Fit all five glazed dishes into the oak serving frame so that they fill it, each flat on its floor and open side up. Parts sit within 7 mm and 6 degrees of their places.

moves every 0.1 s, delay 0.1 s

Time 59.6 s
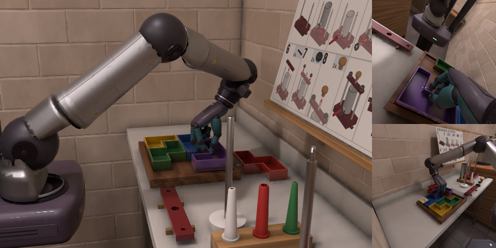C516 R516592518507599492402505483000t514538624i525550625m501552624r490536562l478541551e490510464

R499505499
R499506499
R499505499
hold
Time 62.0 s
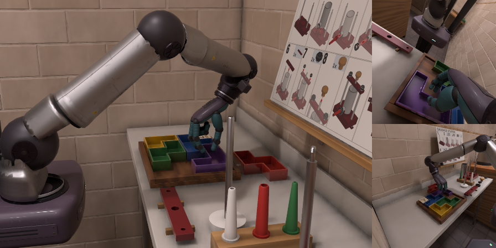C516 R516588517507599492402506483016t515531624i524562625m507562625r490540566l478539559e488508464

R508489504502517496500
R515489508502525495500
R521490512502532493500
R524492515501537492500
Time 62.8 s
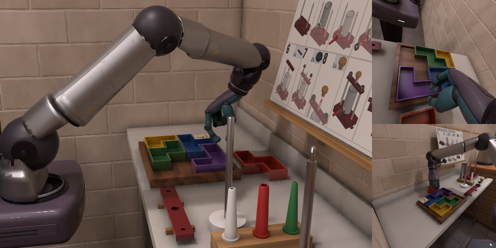C516 R529583525514598485415519549016t515531624i524562625m507562625r490540566l479539560e486506463

R527501517497539492500
R526505517496539492500
R523510515496537493500
R518514512496534494500
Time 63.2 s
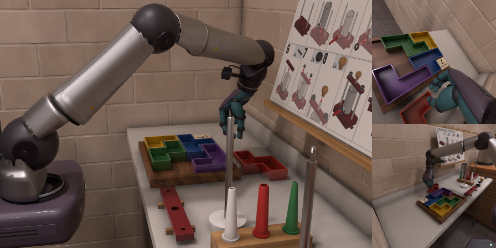C516 R538584531513596474448528581016t515531624i524562625m507562625r490540566l479539560e485505467

R512516507496528495500
R506515503497522496500
R502509501498513498500
hold
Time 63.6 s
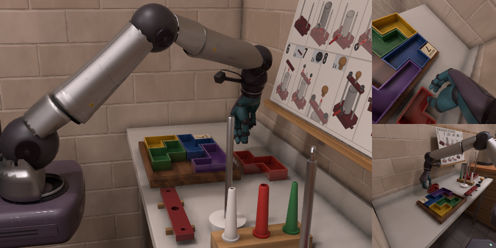C516 R542589534507594466480535592016t515531624i524562625m507562625r490540566l479539560e484505471

hold
R499500499
hold
hold
hold
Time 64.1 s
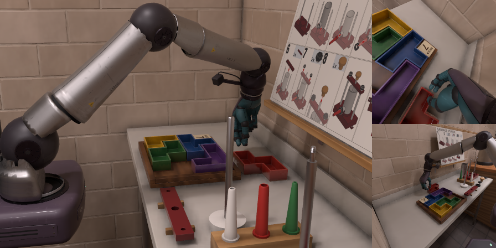C516 R542590534507594466481535592016t515531624i524562625m507562625r490540566l479539560e484505471

R499505499
R500511499
R500517499
R499518499
R499516499
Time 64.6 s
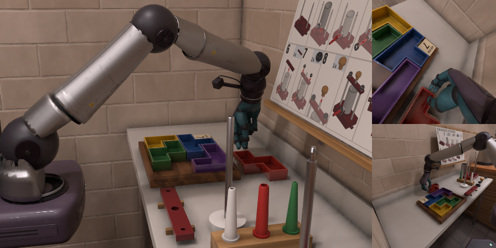C516 R543594534507594466481535592016t515531624i524562625m507562625r490540566l479539560e485507472

R499511499
R499506499
R499502499500501500500
hold
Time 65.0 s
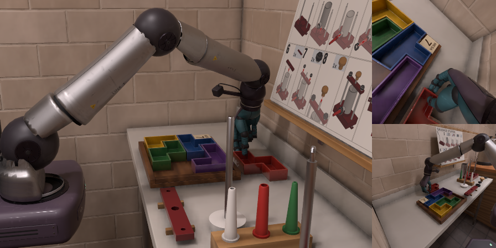C516 R542598534507594466481535592016t515531624i524562625m507562625r490540566l479539560e486508472

hold
hold
Rt500505500i500496500m500495500
hold
Rt500505500i500496500m500495500
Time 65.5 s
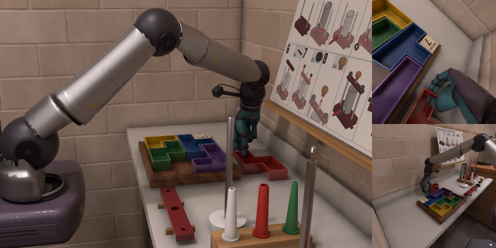C516 R542598534507594466482535592013t515533624i524560625m507560625r490540566l479539560e486508472

Rt500505500i500496500m500495500
Rt500504500i500496500m500495500
Rt500504500i500495500m499500500
Rt500500499i500495500
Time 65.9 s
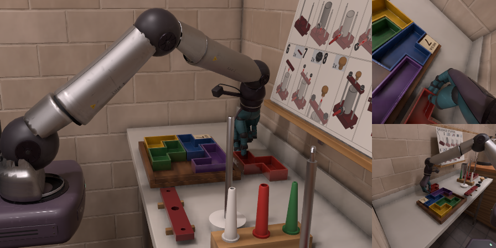C516 R542598534507594466482535592004t515537625i524556625m507555626r490540566l479539560e486508472

Rt501506498i499498499m499495498
Rt502519493i498492496m499489495r500501498l500500498
Rt504531486i497487493m499484492r500500497
Rt504533483i497485493m499484491l501500497
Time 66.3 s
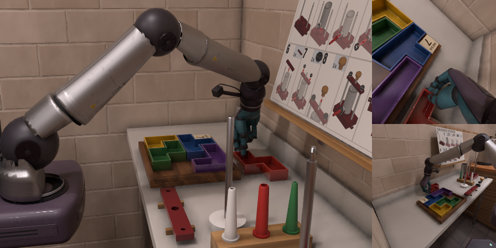C516 R542598534507594466482535592000t515539624i524554625m505554625r490540565l479539559e486508472

Rr500500497l501500497
Rr500500497
Rt503532484l500500498
Rr500500497l500500498
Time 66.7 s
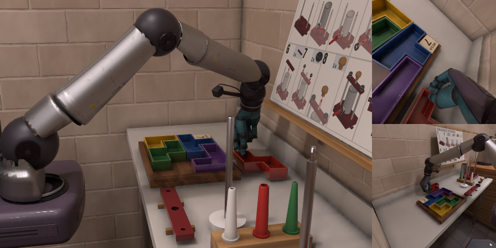C516 R543598534507594466482535592000t516539624i525553624m507554625r491540561l479539556e486508472

hold
Rr500500497l500501498
hold
R499500499r499501498l500501498
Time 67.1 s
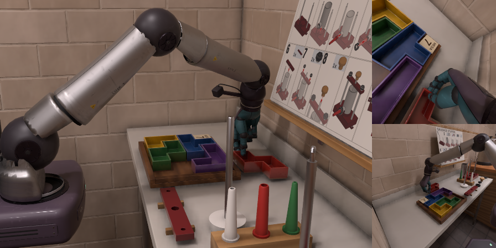C516 R542598534507594466482535592000t516539624i525553624m507554625r491540558l479540553e486508472

hold
hold
Rr500498504l500501499
hold
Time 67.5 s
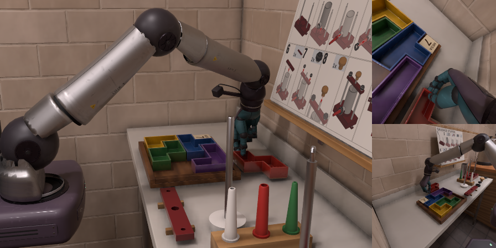C516 R542598534507594466482535592000t516539624i525553624m507554625r490540557l478541552e486508472

Rr500498504
Rr500497503
hold
Rr500497502
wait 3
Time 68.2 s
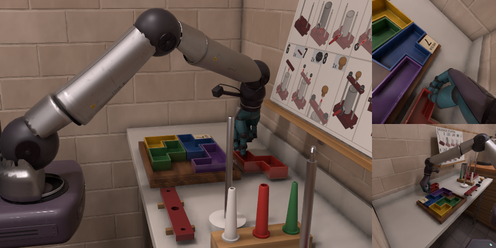C516 R542598534507594466482535592000t516539624i525553624m507554625r490535563l478542551e486508472

R499496499
R499492499
R499484499
R499478499
R499475499
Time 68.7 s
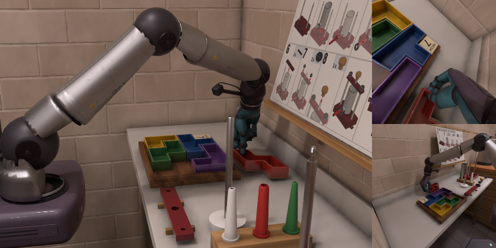C516 R542595534507594466482535592000t515539624i525553624m508554625r490535563l478542551e485506471

R499477499
R499481499
R499486499
R499491499499500499500
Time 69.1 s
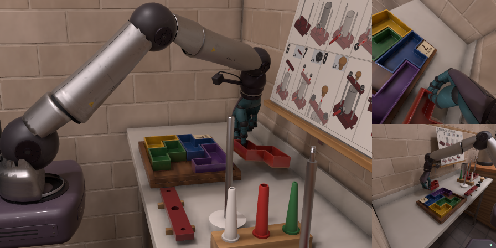C516 R542588534507594466482534592000t515539624i525552624m508554625r490535563l478542551e483504471

R499495499
hold
hold
R497493498499496499500
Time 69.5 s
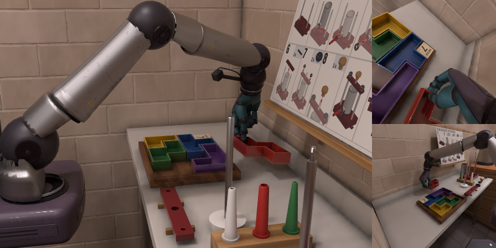C516 R542587534507594466482535592000t515539624i525552624m508554625r490535563l478542551e483504471

R493487496500492499500
R483482490501485499500
R472480483501478499500
R456483474502469498500
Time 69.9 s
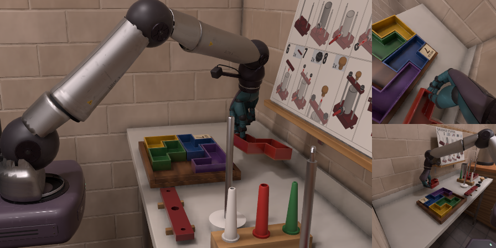C516 R538582531513594468468534588000t515539624i525552624m508554625r490535563l478542551e480500467

R443487467502462498500
R436493462503458498500
R433498460503457499500
R433501460503456500500
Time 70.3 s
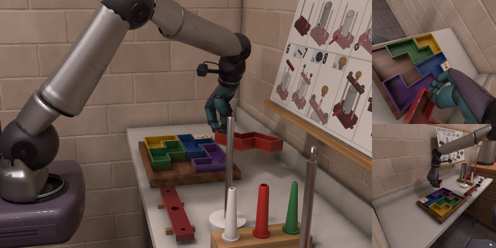C516 R521579522526594479436533570000t515539624i525552624m508554625r490535563l478542551e468489455

R433503460503456500500
R434504460503456501500
R435505460503457501500
R439506462503459502500
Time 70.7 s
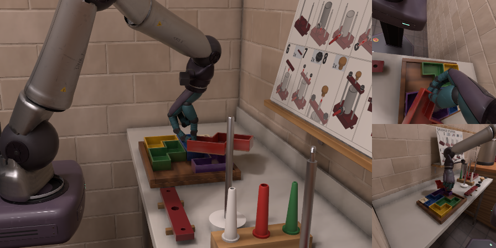C516 R499580509533595499410531530000t515539624i525552624m508554625r490535563l478542551e453482447

R446508467503464502500
R462509476502473502500
R477508485501483502500
hold
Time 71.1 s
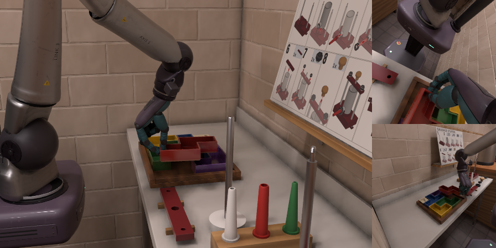C516 R481584499527595515405529491000t515539624i525552624m508554625r490535563l478542551e442478445

hold
hold
R499499499501500499500
hold
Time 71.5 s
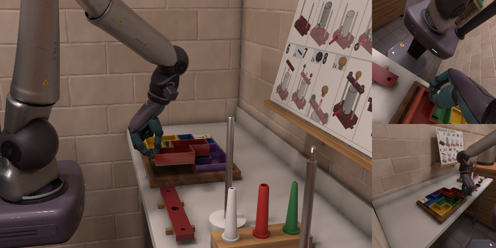C516 R481584498526595515405528489000t515539624i525552624m508554625r490535563l478542551e442478445

hold
hold
R499500500
R499502501501500499500
